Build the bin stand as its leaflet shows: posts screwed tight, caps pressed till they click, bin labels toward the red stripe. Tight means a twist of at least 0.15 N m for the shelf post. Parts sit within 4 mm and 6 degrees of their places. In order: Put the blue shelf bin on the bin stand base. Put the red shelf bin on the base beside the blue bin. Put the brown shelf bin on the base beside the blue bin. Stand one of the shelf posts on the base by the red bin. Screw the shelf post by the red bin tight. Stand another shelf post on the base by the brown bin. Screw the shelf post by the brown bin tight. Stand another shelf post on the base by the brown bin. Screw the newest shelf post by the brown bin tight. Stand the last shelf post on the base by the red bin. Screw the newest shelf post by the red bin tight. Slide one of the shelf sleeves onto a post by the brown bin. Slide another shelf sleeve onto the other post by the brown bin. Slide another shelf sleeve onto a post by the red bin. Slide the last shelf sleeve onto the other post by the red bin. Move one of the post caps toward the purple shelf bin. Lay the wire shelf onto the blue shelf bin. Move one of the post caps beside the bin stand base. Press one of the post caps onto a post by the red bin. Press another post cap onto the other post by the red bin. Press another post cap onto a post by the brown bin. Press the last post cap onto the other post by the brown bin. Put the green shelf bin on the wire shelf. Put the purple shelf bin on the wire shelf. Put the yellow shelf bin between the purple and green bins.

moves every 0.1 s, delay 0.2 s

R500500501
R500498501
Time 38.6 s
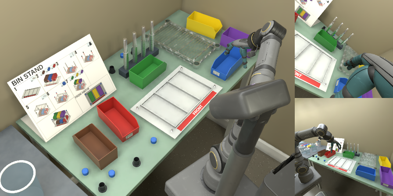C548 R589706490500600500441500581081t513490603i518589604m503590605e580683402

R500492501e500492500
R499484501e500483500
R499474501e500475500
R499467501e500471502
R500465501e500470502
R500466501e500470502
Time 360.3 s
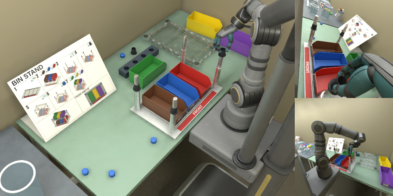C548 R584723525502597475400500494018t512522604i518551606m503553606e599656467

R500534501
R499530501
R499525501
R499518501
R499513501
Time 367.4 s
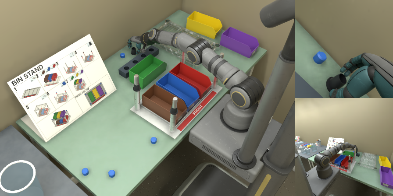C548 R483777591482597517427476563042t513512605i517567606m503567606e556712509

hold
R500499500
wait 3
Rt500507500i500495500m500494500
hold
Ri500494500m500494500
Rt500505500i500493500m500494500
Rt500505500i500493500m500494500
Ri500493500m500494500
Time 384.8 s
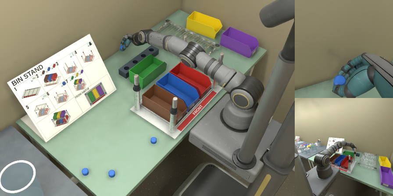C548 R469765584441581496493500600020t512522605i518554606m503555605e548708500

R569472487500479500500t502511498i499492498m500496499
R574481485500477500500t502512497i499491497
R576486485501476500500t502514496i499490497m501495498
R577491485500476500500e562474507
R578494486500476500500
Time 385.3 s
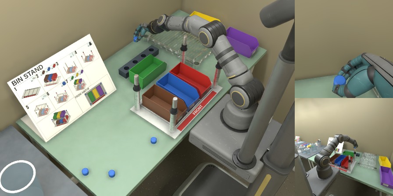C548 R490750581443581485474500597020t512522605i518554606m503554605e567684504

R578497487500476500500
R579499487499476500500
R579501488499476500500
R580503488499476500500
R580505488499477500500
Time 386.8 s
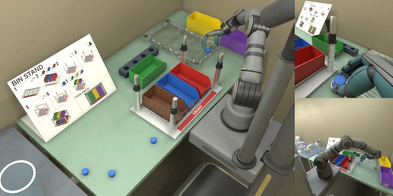C548 R580755564477581446407499538020t512522604i518554606m504554605e610685512

R533541494500490500500
R520536496500493500500t503512497i500491497m499496499
R511530498t503511498i500492498m499497499
R505520498t502512497
Rt501511497i499493498
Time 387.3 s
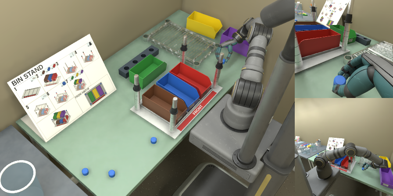C548 R599770561487581443402499521020t513522604i518554606m504554605e616698517

hold
hold
hold
hold
hold
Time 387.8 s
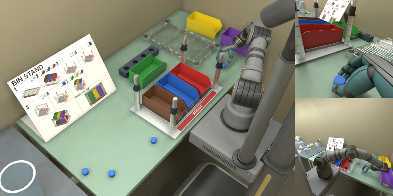C548 R600775560488581442402499519020t513522604i518554606m503554605e617701518

hold
R499499501
hold
hold
R499500500
hold
Rt500510498
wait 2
R499502499
R499506498
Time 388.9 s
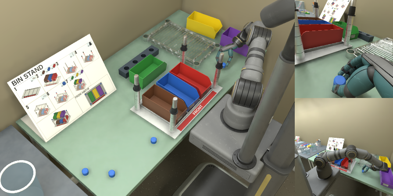C548 R600775561488581442402499519020t513521605i518554606m503554605e617701518

R499509498
R499510498
R499509499
R499507500
R500505500
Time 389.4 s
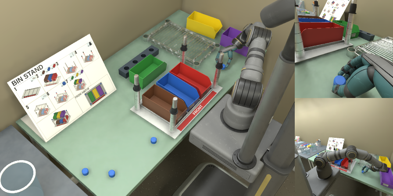C548 R600778560488581442402499519020t513521605i518554606m503554605e617702519

R500503500
R500502500
hold
hold
hold
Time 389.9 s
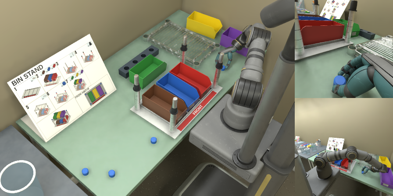C548 R600780560488581442402499519020t513521605i518554606m503554605e617703519

R499499500t500508498i500494498m501498499
R499498500t500503500i500498500m500499500
Rt500499500i500501500m500501500
R499497500t500499500i500502500
Rt500498500i500502500m500502500
Rt500498500i500503500m500503500
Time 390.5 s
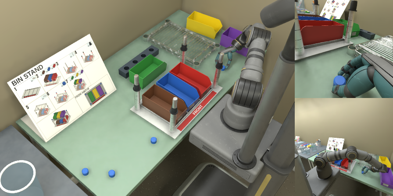C548 R600779560488581442402499519022t512520605i518554606m503555605e617703519

Rt500495500i500507500m500506500
R500500500t500491500i500511500m500510500
Rt501494500
hold
R500499500t500502500i500500499m501500500
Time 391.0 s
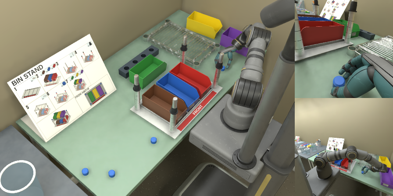C548 R600779560488581442402499519033t512515605i518561606m503561605e617703519

R500491500t500497500i500504500m501504500
R500480500t500491500i500509500m500510500
R500464500t500485500i500515500m500516500
R498452501t500482499i499517499m500518500
R487448511505503498500t500484498m500516500
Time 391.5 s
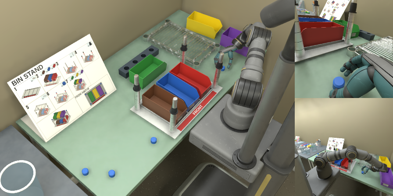C548 R600777560488581443402499519047t513510605i518570606m504569605e617702519

R473452524510505497500i500509498
R458465538516508495500
R448478548520510494500
R441488554523512493500
R438494557525512492500
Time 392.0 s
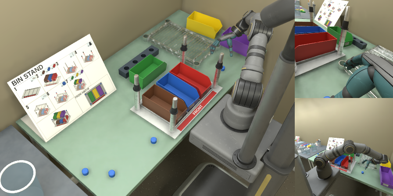C548 R594760566489586450403501523081t513490603i518588604m503590606e614691515

R437497558525512491500
R437498557525512490500
R440499555523512490500
R443499551522512490500
R449500545519510491500
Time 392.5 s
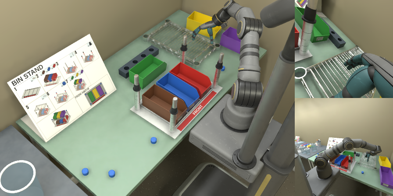C548 R572757588494598480407502538081t513490603i518589604m503590606e602689516

R456500539517509492500
R465500532514507493500
R473501525511505495500
R483500516507503496500
hold
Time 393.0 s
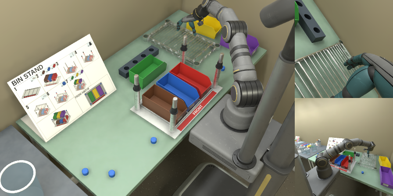C548 R553757606504600504414502550081t513490603i518589604m503590606e589695519

R497500504502501499500
R499500501
hold
hold
hold
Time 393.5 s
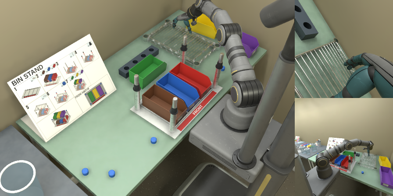C548 R549757611508599510415502553081t513490603i518589604m503590606e585698519

Ri499500500m500495500
Ri497500500m500478497
Ri496500500m501456481
Ri496500500m502453462
Ri497500500m501468464
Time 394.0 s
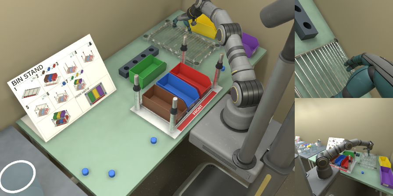C548 R548757611508599510415501553081t513490603i516589604m503577605e585698519

Rm501488477
hold
Rm500499495
Rt500506501i500494501m500500495
R501501500500501500500t500509499i500490499m500500496
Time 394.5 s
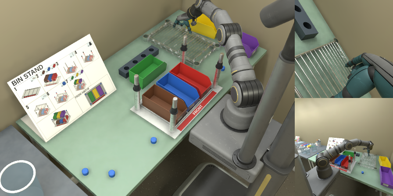C548 R548757611508599510415501553061t513489603i513589604m505537567e585698519

R502503499500502499500t500509498
R503506498501503499500t500507496i500493495
R503508496501504498500t500506499i500497501
R504510495502505498500t500514500i500487499m500500498
R504510495502506498500t500502497i500499497m501500500
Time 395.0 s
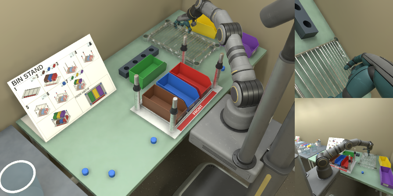C548 R549758610509599510416502555044t513500601i513577602m505537562e585697519

R504511495502506498500t500506499i500493498m500500499
R505511495502506498500t501512499i501489499m500500498
R505511495502506497500t500496498i500504499m500500501
R505511495503506497500
R504509495502505498500t498489497m500500502
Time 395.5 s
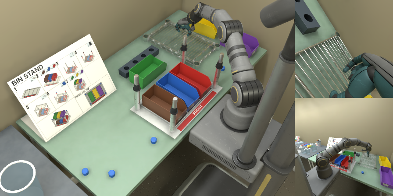C548 R551763608512599512421502561026t513512601i513566601m505537560e585692517

R503508496502504498500t500495499
R502505497t499498500
hold
hold
Rt501500500
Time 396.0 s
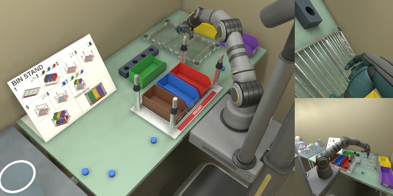C548 R552766607516598514425503566041t512503599i513576599m505537562e584690515

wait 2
Ri504492504m500496504
Ri505499503m499500507
Ri506517498m499505511
Ri504519498m499506511
Ri503519496m500507511
Ri502518493m500508510
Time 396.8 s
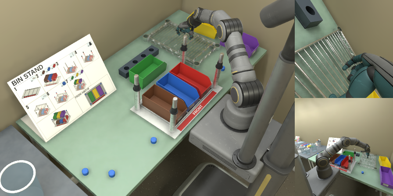C548 R552766607516598514425503566041t513503599i517576602m505536569e584689515

Ri502518492m500510510
Ri502517490m500511510
Ri502515490m500512509
Ri501512490m500513508
Rm500514507
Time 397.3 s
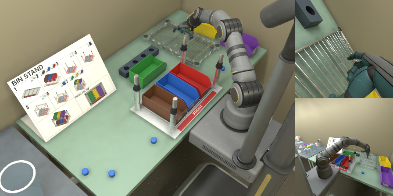C548 R552766607516598514425503566063t513503599i521607593m504549585e584689515

Ri500505495m500515505
Rm500516504
Rm500517502
Rm500517501
R500502500m500518499
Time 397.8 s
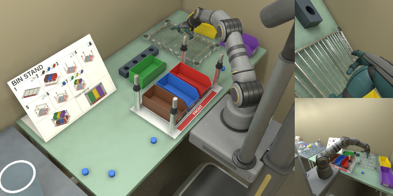C548 R552766607516598514425503566080t513503599i522620582m504570596e584689515

R499504500500500501500m500514499
R499507500m500511500
R500508500m500507501
R500509500m500506501
R500509500m499506501
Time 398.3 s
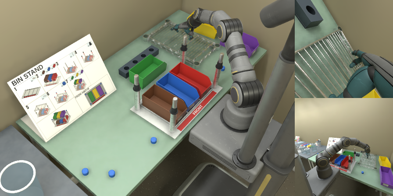C548 R552767607515598514425503566081t513502599i522620581m504594597e584690515

R500509500m499506500
R500509500m500506500
R500510500m500507499
R500510500m500506499
R500509500m500506499
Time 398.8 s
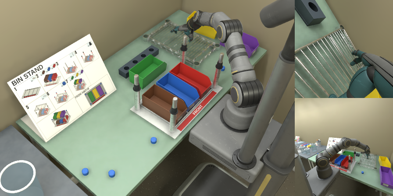C548 R552771607515598514425502566081t513502599i522620581m503603598e584691516

R500509500m500506499
R500509500m500506498
R500509500m500506498
R500509500m500506498
R499509500m501504499
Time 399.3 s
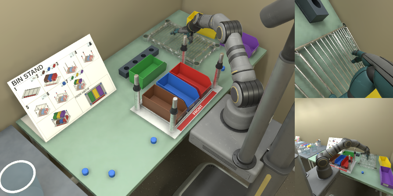C548 R552774607515598514425502566081t513502599i522620581m503613596e584693517

R500506500m501503499
Rm501503499
Rm501504497
Rm500503497
Rm499502498
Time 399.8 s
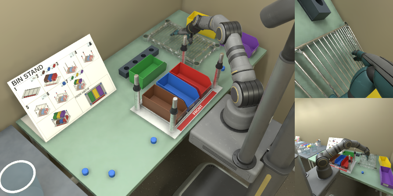C548 R552776607515598514425502566081t513502598i522620581m504623592e584694518

Rm499501499
Ri494483514m499479513
R499503501t500501500i490456519m500435511
R499502501501499500500t500503500i491460521m501416482
R499503502500497500500i495468515m503425464
R498503503499495500500t499517501
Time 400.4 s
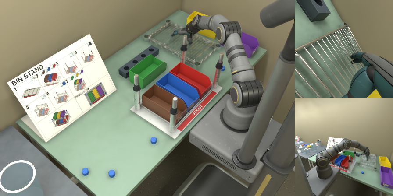C548 R551776607515598514424502565081t512492597i515605593m502604600e584694518

R496503505499494501500
R494503507499493501500m505440462
R492504508500493502500
R491504508500493502500
R493504506501495502500
